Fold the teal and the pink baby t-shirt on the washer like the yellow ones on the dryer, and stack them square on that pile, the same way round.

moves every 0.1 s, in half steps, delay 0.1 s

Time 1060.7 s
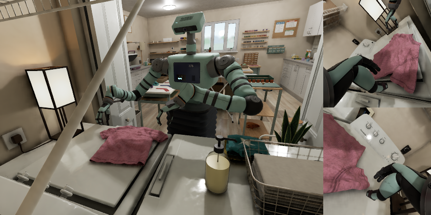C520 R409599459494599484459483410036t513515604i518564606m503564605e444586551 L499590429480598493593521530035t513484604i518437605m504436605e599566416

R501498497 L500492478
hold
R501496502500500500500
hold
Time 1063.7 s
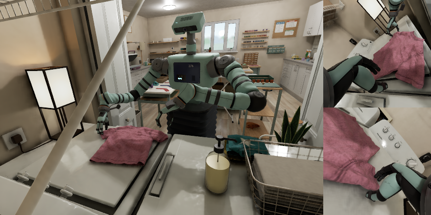C520 R408611455498599489485489402042t513512604i518567606m503567605e443584546 L499589423483598495595518526035t513484604i518437605m504436605e600561414

R501500502
hold
R503500501
hold
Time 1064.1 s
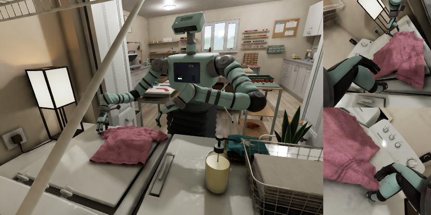C520 R408612455498599489485489402042t513512604i518567606m503567605e443584546 L499589423483598495595518526035t513484604i518437605m504436605e600561414

R501498502
R501500502
hold
R503502501
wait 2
R500502500t500502500i500498500m500498500
Rt500506500i500495500m500495500
Rt500506500i500495500
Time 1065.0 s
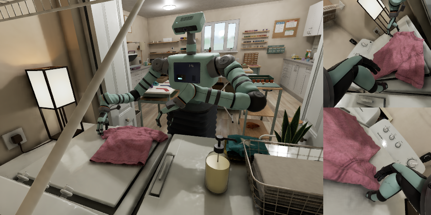C520 R408612454498599490485490402041t513512604i518566606m503566605e443584546 L499589423483598495595518526035t513484604i518437605m504436605e600561414

R502502499498498501500i500494500m500495500
R502502499496498501500t500505500i500494500m500495500
R502502499496500501500i500494500m500495500
Rt500505500i500494500m500495500
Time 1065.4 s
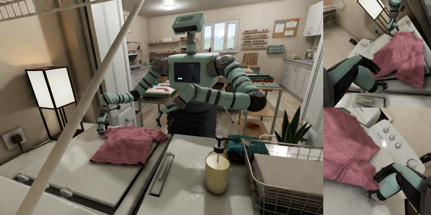C520 R408612454498599489486489402032t513515604i518559606m503560605e443584546 L499589423483598495595518526035t513484604i518437605m504436605e600561414

R500502500497500499500t500505500i500494500m500495500
R500502500496500501500t500505500i500493500m500495500
Rt500506500i500493500m500495500
R502502499t500506500i500493500m500495500
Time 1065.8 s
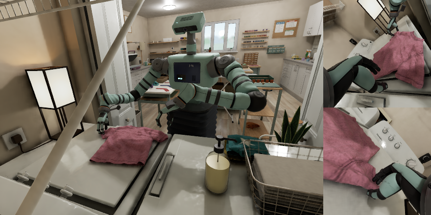C520 R408612454498599487486487402022t513518605i518552606m503554605e443585546 L499589423483598495595518526035t513484604i518437605m504436605e600561414

R502502499496500501500t500506500i500493500m500495500
Rt500507500i500493499m500495500
Rt500507500i500493498m500495500
R500500500498500501500t500507500i500494498m500494500
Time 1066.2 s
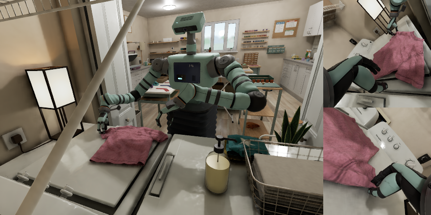C520 R408612454498599485486485402010t513523605i518544606m503548605e444585547 L499589423483598495595518526035t513484604i518437605m504436605e600561414

R500500500496500501500t500507500m500494500
R500502500t500507500m500494500
R503502501t500509499m500495499
Rt500510499
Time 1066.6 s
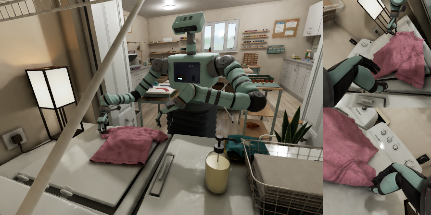C520 R408612454498599483486483402000t513528606i519540605m503541606e444586547 L499589423483598495595518526035t513484604i518437605m504436605e600561414

Rt501509498i499496499
Rt502518494i498490496m501493497
Rt503526489i497485492m502491495
Rt503530487i496484492m502490495
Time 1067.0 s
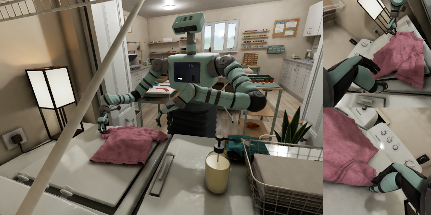C520 R408612454498599483486483402000t512529606i519540605m502540606e444586547 L499589423483598495595518526035t513484604i518437605m504436605e600561414

hold
hold
R506490501m502491495
R508482502
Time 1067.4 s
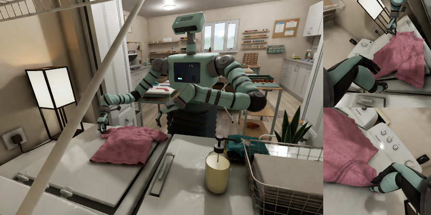C520 R408612453498599483486483402000t512530606i518540605m502539606e444586547 L499589423483598495595518526035t513484604i518437605m504436605e600561414

R511474502498500501500
R514470503t503529487m500490494
R517470503
R520470501
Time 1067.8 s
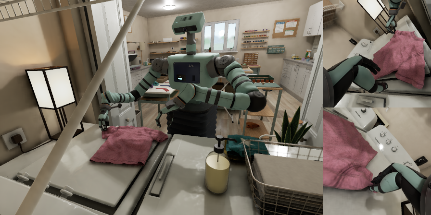C520 R411607453497598483486483403000t512530606i518540605m504540606e443585548 L499589423483598495595518526035t513484604i518437605m504436605e600561413

R522472500
R523474498499500503500
R526476499501498504500
R528476498500498507500
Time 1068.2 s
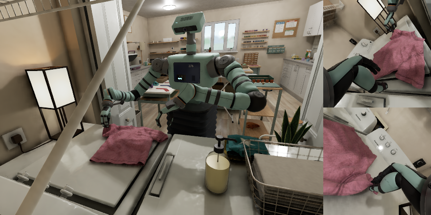C520 R415601453496598483486482403000t512530606i518540605m503539606e443585548 L499589423483598495595518526035t513484604i518437605m504436605e600561413

R532476497500498507500
R535478498502498506500
R537480497502498506500
R538482495500498507500
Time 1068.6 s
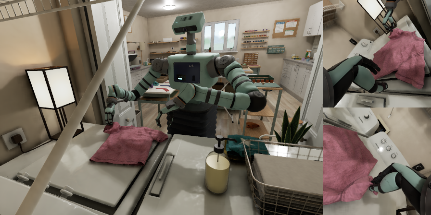C520 R422597452491598484488483402000t512530606i518540605m503539606e443585548 L499589423483598495595518526035t513484604i518437605m504436605e600561413

R539484497500498507500e510510490
R539488497500498507500
R541492496501498509500
R541496496503498508500
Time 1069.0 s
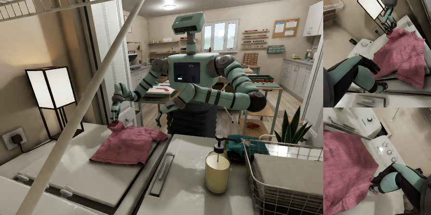C520 R430594451485598484491482402000t512530606i518540605m503539606e445586547 L499589423483598495595518526035t513484604i518437605m504436605e600562413

R541498496503498508500
R541500496501496509500
R539502497501496509500
R539504497501498509500
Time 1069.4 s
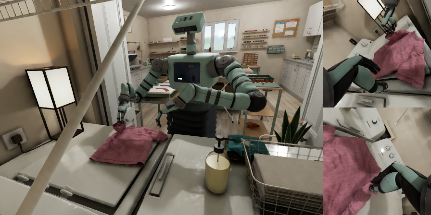C520 R438595450479597485494483402000t512530606i518540605m503539606e447588545 L499589423483598495595518526035t513484604i518437605m504436605e600561413

R539506497501498509500
R538506498501498509500
R537506497501498509500
R534508496501498509500
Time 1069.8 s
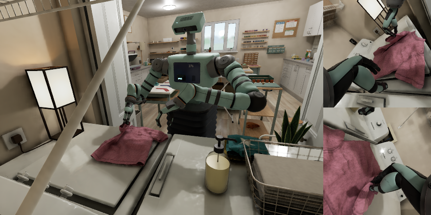C520 R446597449472595486496484401000t512530606i518540605m503539606e450591544 L499589423483598495595518526035t513484604i518437605m504436605e600561413

R530508498501500509500
R529508500501500509500
R526510499502500506500
R526512499502500506500
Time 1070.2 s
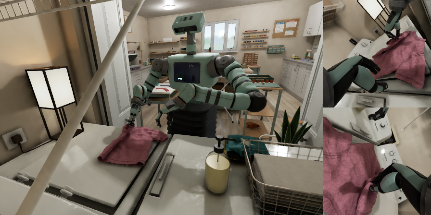C520 R453599448466593486498485401000t512530606i518540605m503539606e454593542 L499589423483598495595518526035t513484604i518437605m504436605e600561413

R523512498500500507500
R522512500500500507500
R519510499500500507500
R517510500
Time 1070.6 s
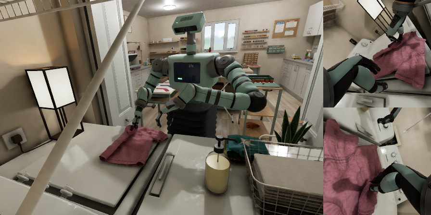C520 R457602448462591487499485401000t512530606i518540605m503539606e457595541 L499589423483598495595518526035t513484604i518437605m504436605e600562413

R514510500501500504500
R513508501
R508502502
hold
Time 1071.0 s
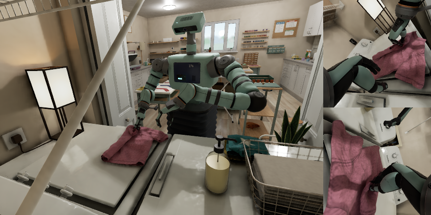C520 R460604447459590487499486401000t512530606i518540605m503539606e459596541 L499589423483598495595518526035t513484604i518437605m504436605e600562413

R501498502
hold
R499498503501500502500
hold
Rt503525490i497487494m501494496
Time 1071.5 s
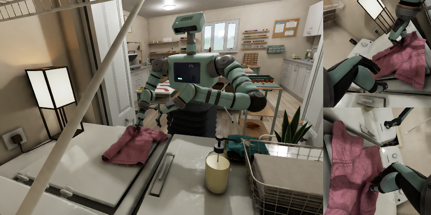C520 R460605448459590488499486401000t512530606i518540605m503539606e460596541 L499589423483598495595518526035t513484604i518437605m504436605e600562413

Rt502509496i499502499m500507499
Rt501490498i501519501m500523501
Rt500482499i500524500m500527501
Rt500479499i499523499m500519499
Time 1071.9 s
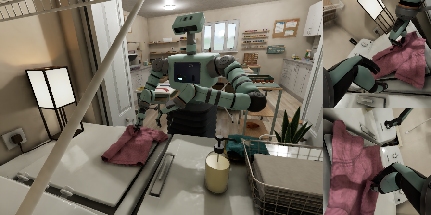C520 R460605448458590488499486401002t512531604i519545605m503548606e460596541 L499589423483598495595518526035t513484604i518437605m504436605e600562413

Rt500488500i499512499m500507498
Rt500496500i499504500
hold
hold
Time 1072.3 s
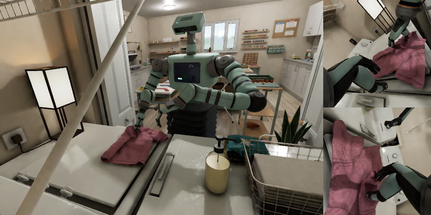C520 R460605448458590488499486401040t513513604i518566605m503565605e460596541 L499589423483598495595518526035t513484604i518437605m504436605e600562413

Ri500499500
hold
R498498501
hold
R501498502
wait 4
R501494502
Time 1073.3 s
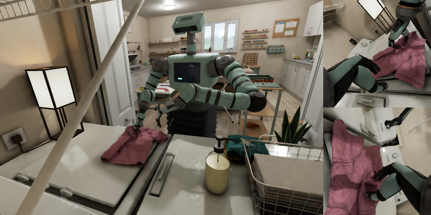C520 R460605447458590488499486401040t513513604i518565605m503565605e460596541 L499589423483598495595518526035t513484604i518437605m504436605e600562413

R503492501
R506490501
R506488501
R503486501
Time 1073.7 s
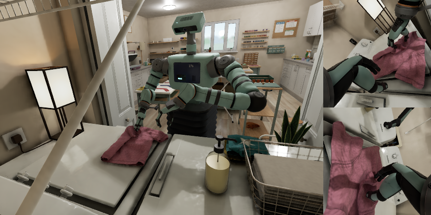C520 R461604447458590488499486401040t513513604i518565605m503565605e460597540 L499589423483598495595518526035t513484604i518437605m504436605e600562413

R503486501
R500484500499500498500
R497482499498502494500
R496478498499502488500
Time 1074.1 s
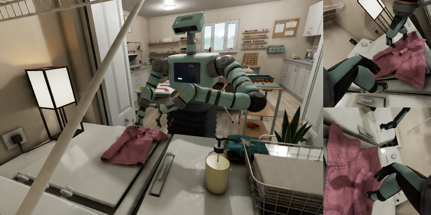C520 R461601447459591488499486401040t513513604i518565605m503565605e460596539 L499589423483598495595518526035t513484604i518437605m504436605e600562413

R495474493499502488500
R492472491499502488500
R489472491499502488500
R488476489498502490500
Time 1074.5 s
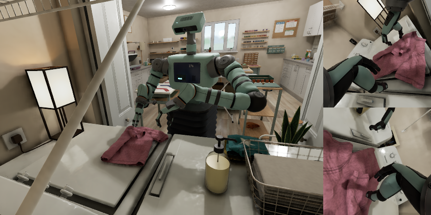C520 R459596445468594488496486401040t513513604i518565605m503565605e460596535 L499589423483598495595518526035t513484604i518437605m504436605e600562413

R488482489498502490500
R486486487499504488500
R485490486502504489500
R483492483504502488500
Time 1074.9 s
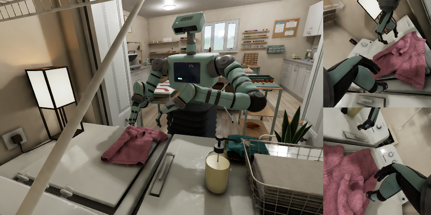C520 R456593442476596488492486401040t513513604i518565605m503565605e459594531 L499589423483598495595518526035t513484604i518437605m504436605e600562413

R479494480504502488500
R475494478501502487500
R472494478501502487500
R471494476503502486500
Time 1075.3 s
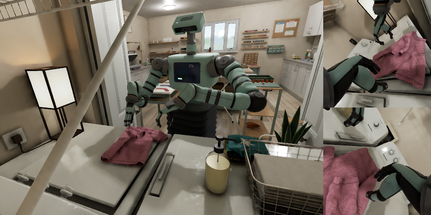C520 R452592437486598490490489401040t513513604i518565605m503565605e457591526 L499589423483598495595518526035t513484604i518437605m504436605e600562413

R469494473504504488500
R467494470502504489500
R467496470501502487500
R474496477500502490500
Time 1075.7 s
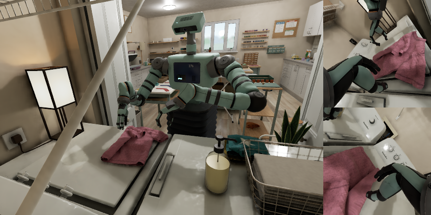C520 R445592430495600493487493401040t513513604i518565605m503565605e454586520 L499589423483598495595518526035t513484604i518437605m504436605e600562413

R488496489
hold
hold
R502496503
